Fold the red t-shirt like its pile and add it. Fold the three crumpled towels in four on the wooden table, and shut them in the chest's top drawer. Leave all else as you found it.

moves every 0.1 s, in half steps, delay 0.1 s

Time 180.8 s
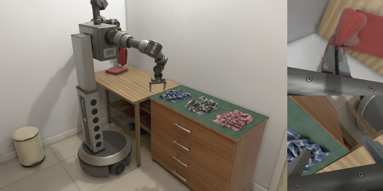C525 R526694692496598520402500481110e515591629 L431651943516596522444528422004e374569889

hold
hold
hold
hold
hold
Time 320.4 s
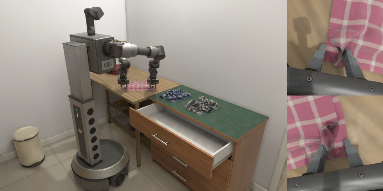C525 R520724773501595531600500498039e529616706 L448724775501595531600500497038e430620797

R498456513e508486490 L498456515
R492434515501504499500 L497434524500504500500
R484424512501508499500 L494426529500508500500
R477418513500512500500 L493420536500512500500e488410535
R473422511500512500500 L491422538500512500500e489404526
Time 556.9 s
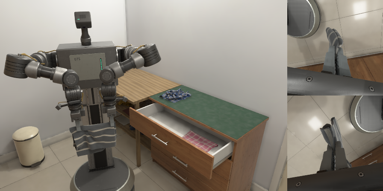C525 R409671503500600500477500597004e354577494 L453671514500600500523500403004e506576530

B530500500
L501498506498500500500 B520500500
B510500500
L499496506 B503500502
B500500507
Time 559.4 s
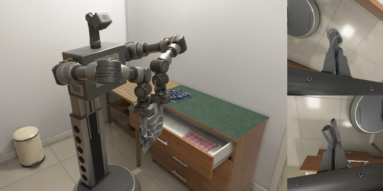C525 R499670513499600500416500554004e467577469 L523671551501600500584499446004e551576599

B513501590
B513501589
B513501589
B512501589
B512501587
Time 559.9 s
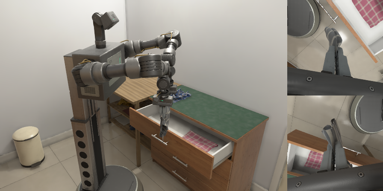C525 R526671541499600499403500524004e509577488 L537671585501600500597500476004e548576638

B512501584
B512501582
B511501580
B511501578
B510501574
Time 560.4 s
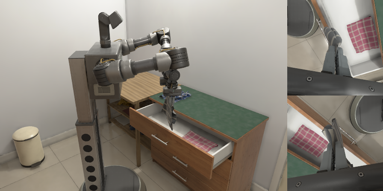C525 R542671574500600499400500494004e542577518 L539671619500600501600499507004e533576673

B510501569
B509501566
B508501560
B508501555
L499498497 B508501552
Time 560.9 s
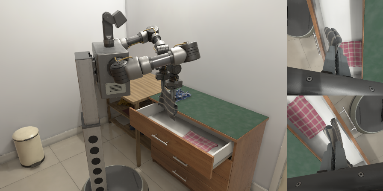C525 R548671603500600499405500469004e561577550 L533671646500600501595500531004e514576697

B506501546
L501500498 B505501540
B505501535
B504501529
R499500497 B503501523
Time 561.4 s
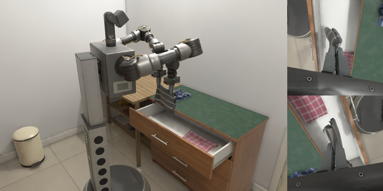C525 R547670623500600499411500454004e569577572 L526671662500600501589499546004e499576710

Re501496498 B502501517
R500500496 L501500498 B502501511
B501501505
R501500498
hold
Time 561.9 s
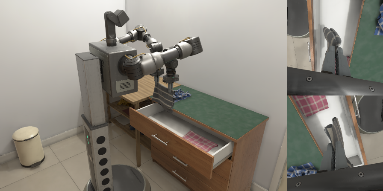C525 R546671629500600499414500449004e571576580 L523671668500600501586499551004e493576714

hold
hold
B500500500
hold
hold
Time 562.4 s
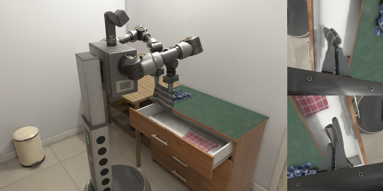C525 R546671629500600499414500449004e571576580 L523671668500600501586499551004e493576713

hold
hold
hold
R497512501500498500500 L494512499500498500500
R496526500500496500500 L487526495500496500500
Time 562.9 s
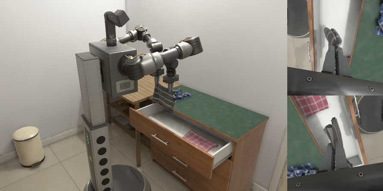C525 R546671629500600499414500449004e571576580 L523671668500600501586499551004e493576714

R491538499500494500500 L481538494500494500500
R490544501500494500500 L479546493500494500500
R488550500500492500500 L479550493500494500500
R488552500502492501500 L479550493500492500500
R489552499502494501500 L479550493498492499500
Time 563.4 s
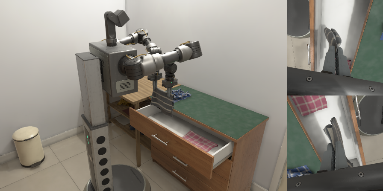C525 R544680629500600499416500445004e571584582 L519681666500600501584499555004e495584714

R490550497500494500500 L481552494498492499500
R492550498501492498500 L483552493500492500500
R491552499501492498500e496534511 L485550494500494500500e509540492
R492552498500492500500 L488550493500494500500e507538495
R493552496500494500500 L490552494500494500500e502542497
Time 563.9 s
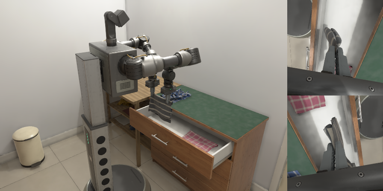C525 R542694629500600500420500440004e571594585 L514694664500600500580500560004e496595714

R493552496 L490554494e503546495
R491554495503498499500 L491554495501498498500e503542495
R493552496 L492552493
R493556492502500497500 L492554493501500498500
R494554494 L494554494502500497500
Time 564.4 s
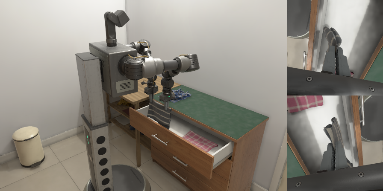C525 R540708628500600500422501437004e570605586 L512708663501600501578499562004e497606712

R493554496 L495554497
R496552495501500498500 L495554497
R498552496504500498500 L499552497501500498500
R502552501505500496500e490536501 L503552502503500495500
R509550505506498494500e488532505 L508550507506500494500
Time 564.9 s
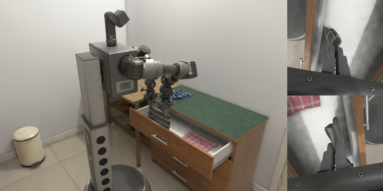C525 R539722626502600502422503438004e568616587 L511722662502600502578497562004e497618710

R517548514507498492500 L515548513507500492500
R522548517507500492500 L521548519505500491500
R527546522507500492500 L527546522506500490500
R527544522508500491500e489542496 L527546522508500491500
R527542522509500489500e487546490 L529542521509498489500e488540493
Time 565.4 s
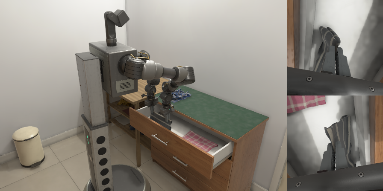C525 R543734630508599507422511438004e565625587 L515734665509599506578489562004e495627707

R528542520509500489500e487544490 L528542520509498489500e484540496
R528542523509500489500 L528540523509500489500e488536493
R530542524509500489500e485540494 L530540524509502489500e486536492
R530540524509500489500e484544488 L532540525509500489500e481542494
R531540522509500489500 L530542524509498489500
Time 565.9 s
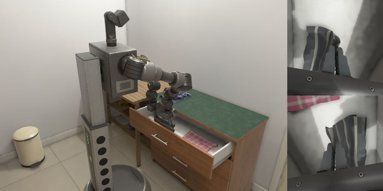C525 R550746636517598513424522439004e562636586 L523745671517597514577478560004e492637705

R529542521511500488500 L528542523510500487500
R527540522511500488500 L528540520510500487500e486534488
R521532516508500491500 L521532516506500490500e484532491
R515522513507500492500e487522499 L514522512504500493500e486524497
Re493516496 L508510507503500495500e492512498
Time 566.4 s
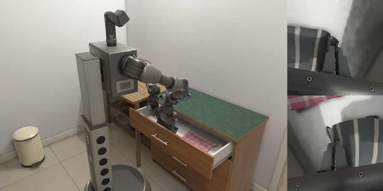C525 R558756641526594521426534441004e557645585 L530756677526594521574466559004e489646702

R502504501
hold
hold
hold
R504504505502500497500 L506506506502500497500
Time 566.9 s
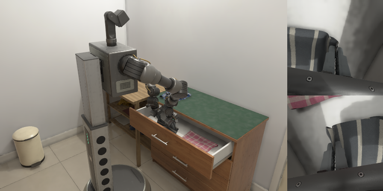C525 R559757642528593523427536442004e556647585 L531757677528593522573464558004e488648702

R511510509504500493500 L511512509506500494500
R515516513506500490500e486522497 L515516511508500491500
R519520515509500489500e484530488 L518518513509500489500e491522488
R521520516510500487500 L520520518509500489500e484528491
R522520517511500485500 L521520519510500487500e486526488
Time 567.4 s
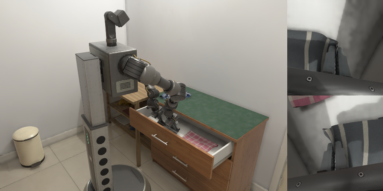C525 R562761645534590527430543444004e553651584 L534761680534590527570456556004e487650700

R521518519512498486500e479528497 L521520519511500485500e494522483
R521518516512498486500e478532490 L521518516511502485500e492524482
R518514513510500487500e479528493 L518514513510500487500e489522487
R513508510508500491500 L513508510508500491500e490518490
R506504506 L506504506e494510494
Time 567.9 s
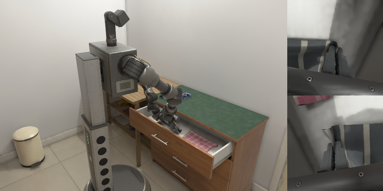C525 R567765649544583535436556448004e547658583 L539765684544583535565444552004e484656696

Le498504499
hold
R500500500
R500500500500500500520 L500500500500500500520
hold
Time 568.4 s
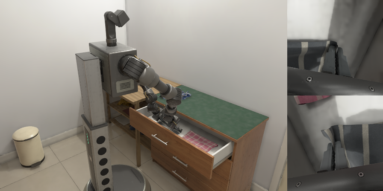C525 R568766650545582536436557448004e547659584 L540766685545582535564443551004e483658696

R500500500 L500500500
hold
hold
hold
hold
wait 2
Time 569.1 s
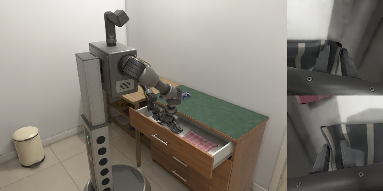C525 R568765650545582536436558449023e547659584 L540765685545582536564442551023e483658696

hold
R502500501500500500500 L503498502503500499500
R507496504504502498503 L506494506504500498503
R509490505505502496500 L508486507505500496500
R507484504506500494500 L508480507503500495500
R505478503 L503478502503500495500
R500478500502500497500 L500478500
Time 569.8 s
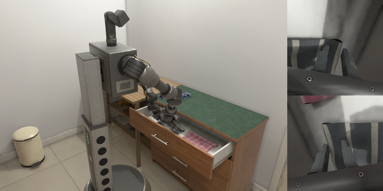C525 R569763651548580538438561451026e548658583 L541763686547580538563440549026e484656697

R500480500 L498482499501500498500
R497486498501500498500 L500486500501500498500
hold
hold
L498500499
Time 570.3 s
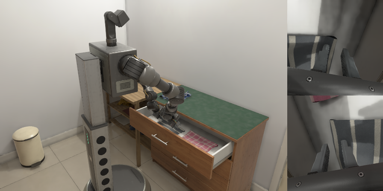C525 R569759650549578539439562451026e551656582 L541759686549578539561438548026e484655699

R500500500
R498498499499500502500 L497498498
R487484490495500509500 L487486490496500507500
R477468480489500515504 L477468480489500515504
R468448472483500522500 L466450471483500522500
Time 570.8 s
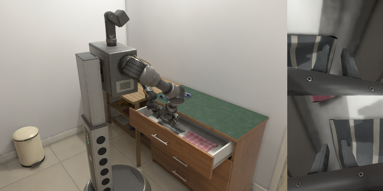C525 R568758650547580538438560450026e552655581 L540758685548579538562439549026e483654700

R460436470478500527506 L459438467477498528503e491472543
R458428469476500530500 L457430466475498532500e498468536
R461428468475500532500 L460428470475500532500e505466528
R472424472476500530500 L469424478479500529500e509460524
R483418477479500525503 L480416486482500524503e516454521
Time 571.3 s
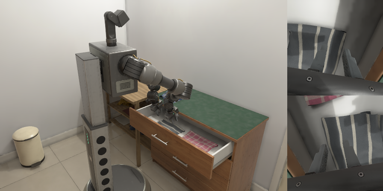C525 R558742642527594522427535442032e561645576 L530742677527594521573465558033e482647710

R498408480486500517500 L492408491487500518500e529434519
R508404482491500511500 L499406495491500511500e539412516
R514420483492498507500 L502420497497504510500e541408509
R513440485493492505500 L504438498499512509500e535418504
R510460490493484500500e515452506 L505458499503524506500e531430495
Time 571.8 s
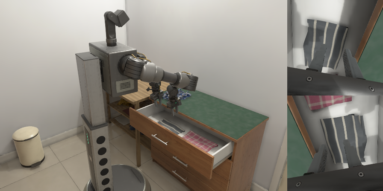C525 R558720637514598511423518438035e568631576 L528720675514598511578482560036e489629715

R512468495493478496500e511454509 L508470502505532503500e525442493
R511474497494474494500e507462511 L508476502508538502500
R509478496494474494500e506474506 L510478503508540502500
R511478497495474493500 L511476504508540502500
R512478500495474493500 L513478505509540501500
